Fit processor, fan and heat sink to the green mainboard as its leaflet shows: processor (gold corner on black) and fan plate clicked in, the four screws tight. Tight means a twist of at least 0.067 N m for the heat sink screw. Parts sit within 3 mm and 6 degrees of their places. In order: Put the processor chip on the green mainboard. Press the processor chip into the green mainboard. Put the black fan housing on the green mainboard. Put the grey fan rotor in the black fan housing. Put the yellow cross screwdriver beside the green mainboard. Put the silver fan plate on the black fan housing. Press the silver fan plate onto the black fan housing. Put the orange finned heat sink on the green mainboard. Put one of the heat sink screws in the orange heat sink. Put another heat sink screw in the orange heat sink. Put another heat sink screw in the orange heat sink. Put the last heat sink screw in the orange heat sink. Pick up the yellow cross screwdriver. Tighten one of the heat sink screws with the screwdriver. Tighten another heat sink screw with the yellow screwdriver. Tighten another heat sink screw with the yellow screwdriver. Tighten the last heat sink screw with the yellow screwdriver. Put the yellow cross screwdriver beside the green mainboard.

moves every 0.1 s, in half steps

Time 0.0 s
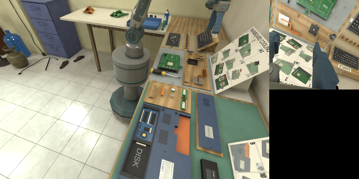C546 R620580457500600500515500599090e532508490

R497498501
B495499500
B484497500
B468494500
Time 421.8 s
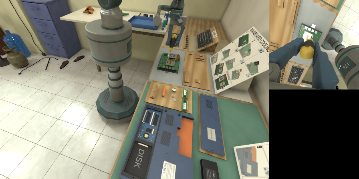C546 R557593439500600500402500520032e505456470

R498496503500500500500
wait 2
R497498498
R496498495
R495500497
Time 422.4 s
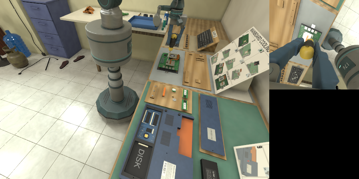C546 R557593438500600500402500520032e505456470

R497502501
R498506503
R498506503500506500500
R498506508500546500500
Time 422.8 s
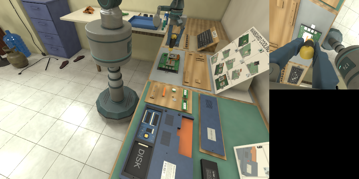C546 R557594438500600500402500521032e505456470

R499506513500588500500
R501506517500614500500
R504506516500620500500
R505506515501622498500
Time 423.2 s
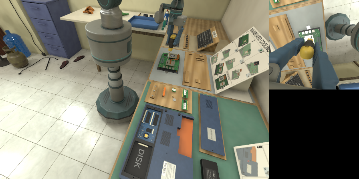C546 R557594440499600500438500579032e505456471

R506506513501620498500
R509506512501620498500
R511506509501620498500
R511506505503620499500
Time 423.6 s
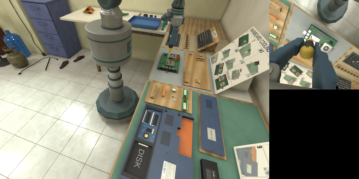C546 R560594442499600499516501599032e506456472

R512506503504622498500
R512506500502622497500
R510506499501622498500
R509506494501620498500
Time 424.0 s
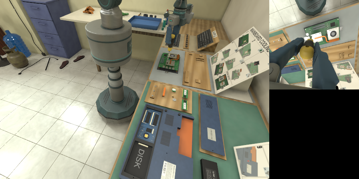C546 R562594442500600500584500554032e508457472

R507506492501618498500
R505506491501604498500
R501506494500586500500
R500502493500564500500
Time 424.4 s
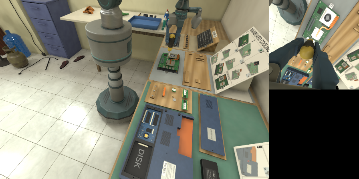C546 R564594440499600501599501486032e509458470

R498502496498548499500
R497502498498534499500
R498502499500524500500
R497502501500514500500
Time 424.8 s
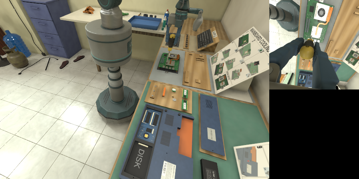C546 R564594439500600500592500460032e509459470

R497502501
R496502502
hold
hold
R496496502
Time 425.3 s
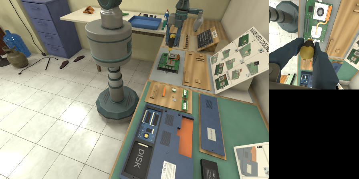C546 R564594439500600501590500457032e509459470

R496490502500492500500
R496488507500454500500
R494490513500412500500
R492494516500388500500
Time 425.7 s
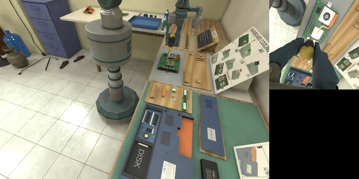C546 R564593440500600501600500496032e508458471

R491496515500384500500
R488496512500384500500
R487498511500384500500
R484496507500384500500
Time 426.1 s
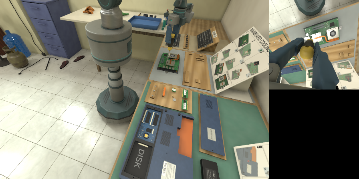C546 R562593442500600501572500569032e507457472

R484498504500384500500
R484498500500384500500
R485498498500384500500
R486496496499382502500
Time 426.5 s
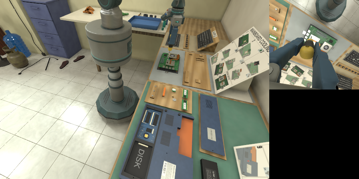C546 R559593442500600501500499600032e505456472

R485496493499382502500
R489496491500382500500
R491498488500384500500
R494498487498384499500
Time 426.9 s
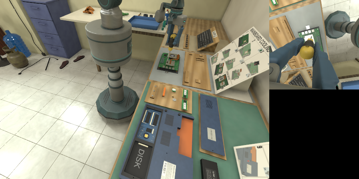C546 R557593440499600501427499569032e504456471

R496498488498390499500
R497496493498428499500
hold
R499496502500496500500
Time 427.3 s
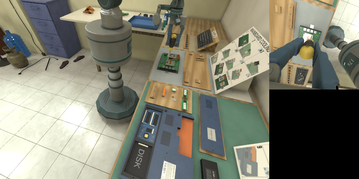C546 R557593438500600500406500533032e504456470

R498496503500498500500
R499498502
hold
hold
R497500501
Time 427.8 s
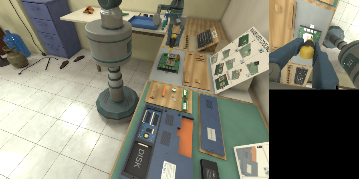C546 R557593438500600500405500532032e504456470

R497502501
R497504501
R498506503500506500500
R497504510500544500500
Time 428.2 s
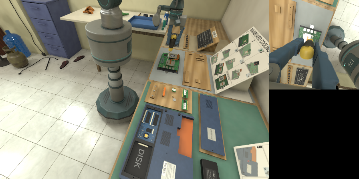C546 R557594438500600500406500535032e505456470

R498504515500586500500
R501504517500610500500
R504504516502614501500
R507504516503616499500
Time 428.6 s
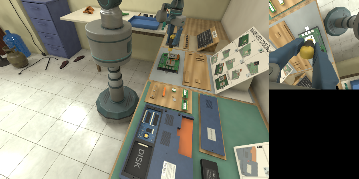C546 R558594441500600500454500589032e505456471

R508504514501616498500
R510504511501616498500
R514504508503616499500
R514504504503616499500
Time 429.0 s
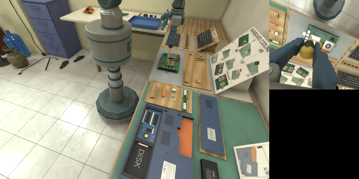C546 R560594442499600500532500595032e506456472

R513504501501614498500
R511504497501614498500
R510504495501616498500
R508504491501616498500
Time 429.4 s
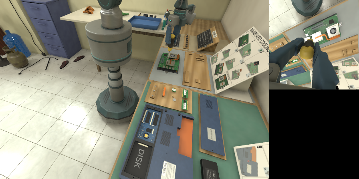C546 R563594442500600501590500543032e508457471

R506502490500612500500
R505502489498600499500
R501500491498584499500
R499500495498562499500
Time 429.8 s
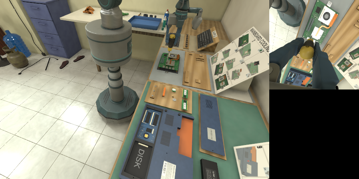C546 R564594439500600501598500479032e509458470

R499500495498546499500
R498500496497534501500
R497500498498524499500
R497500501498512499500
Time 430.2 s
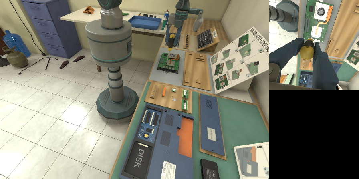C546 R564594439500600501591500458032e509459469

hold
hold
R497494501
R499490502500492500500
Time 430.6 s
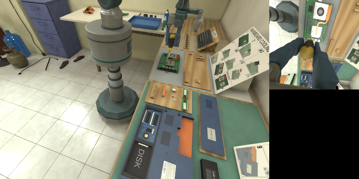C546 R564594438500600501591500458032e509458469

R498488508500454500500
R496492514500412500500
R493494515498388499500
R493496515500384500500
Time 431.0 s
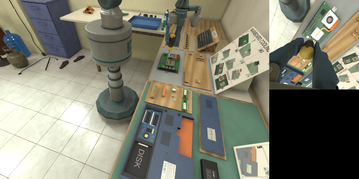C546 R564593440500600500599500516032e508458471

R490496513500384500500
R488498512500384500500
R486496508500384500500
R484496507500384500500
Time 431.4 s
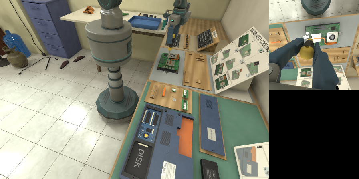C546 R562593442500600500557500582032e507457472

R485498502500384500500
R484498500500382500500
R485498498499382502500
R486496496499382502500
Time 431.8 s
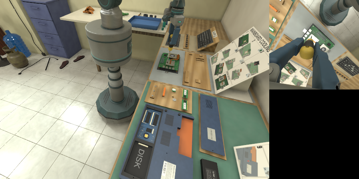C546 R559593442500600501479499598032e505456472

R488496493499384502500
R489496491500384500500
R493498489498384499500
R495498490498390499500
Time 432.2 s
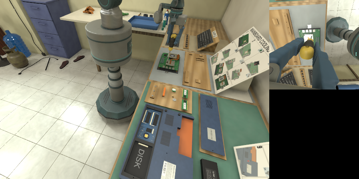C546 R557593440500600500415500553032e504456471

R497498493500428500500
R497496498500470500500
hold
hold
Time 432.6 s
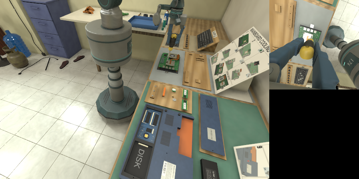C546 R557593439500600500405499533032e504456471

hold
R501498503500498500500
hold
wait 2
R497500501
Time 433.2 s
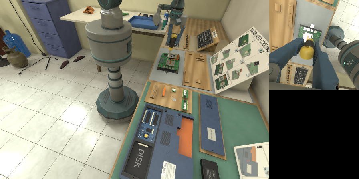C546 R557593439499600500405499532032e505456471

R496502500
R496506500
R498506503500508500500
R499502509500544500500
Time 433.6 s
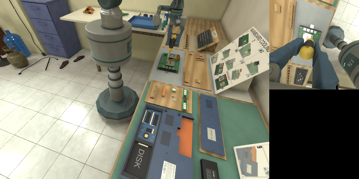C546 R557594438500600500406500533032e505456470

R501500514500584500500
R502500515501608498500
R505498515501614498500
R508498514501614498500
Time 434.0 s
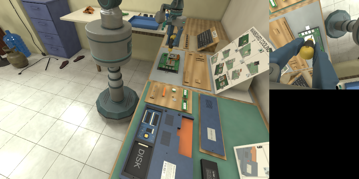C546 R558594441499600500446500584032e506456471

R509498512503614499500
R511498509501616498500
R512498507502616497500
R512498503502616497500
